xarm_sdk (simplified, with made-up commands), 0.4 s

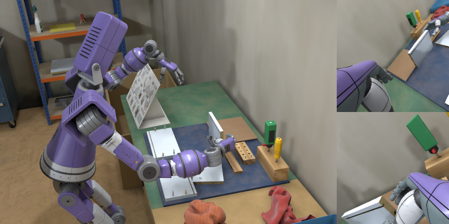R 633 -24 957, 1 96 -27, 100 -1 0, 44, tips 15 17 124, 21 77 125, 4 76 126, -12 77 122. L 471 378 1104, 0 0 -100, -90 43 0, 96, tips 15 12 123, 21 -104 125, 4 -106 125, -13 -107 122. Base. Camera 130 -1523 1999, 14 86 -49, 98 -20 -6
right.set_servo_cartesian([633.3, -24.0, 956.9, -179.4, -74.6, 88.9])
right.set_gripper_position(393)
right.move_thumb(15.1, 17.1, 124.5)
right.move_index(20.9, 76.6, 125.3)
right.move_middle(4.1, 76.4, 125.6)
right.move_ring(-12.1, 76.7, 121.8)
left.set_servo_cartesian([470.8, 377.7, 1103.9, -179.9, 0.0, -115.2])
left.set_gripper_position(850)
left.move_thumb(14.8, 11.7, 123.1)
left.move_index(20.8, -104.1, 124.8)
left.move_middle(3.8, -106.4, 125.4)
left.move_ring(-12.8, -107.0, 121.7)
base.move(0.0, 0.0, 0.0)

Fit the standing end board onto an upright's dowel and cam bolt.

right.set_servo_cartesian([633.9, 24.8, 942.8, -179.5, -74.5, 89.0])
right.set_gripper_position(392)
right.move_thumb(15.3, 16.8, 124.7)
right.move_index(20.9, 76.3, 126.0)
right.move_middle(4.0, 76.0, 125.2)
right.move_ring(-12.2, 76.5, 121.7)
left.set_servo_cartesian([470.2, 378.3, 1104.1, -179.9, 0.0, -115.2])
left.set_gripper_position(847)
left.move_thumb(14.7, 12.1, 123.3)
left.move_index(20.9, -105.7, 123.8)
left.move_middle(3.7, -106.1, 125.6)
left.move_ring(-12.8, -107.1, 121.6)
base.move(0.0, -0.1, 0.0)
